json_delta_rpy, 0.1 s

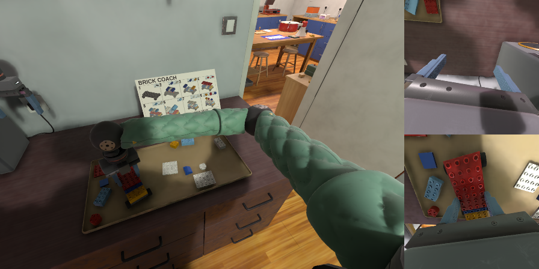R 551 175 73, 0 0 -100, 45 -90 0, 57. L 774 520 261, 0 0 -100, 0 100 0, 110. Camera 141 -13 607, 73 -16 -66, -21 -98 0

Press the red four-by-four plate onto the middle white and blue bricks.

{"right": {"position": {"x": 0.1, "y": 0.0, "z": 6.8}, "grip": 0.43}}
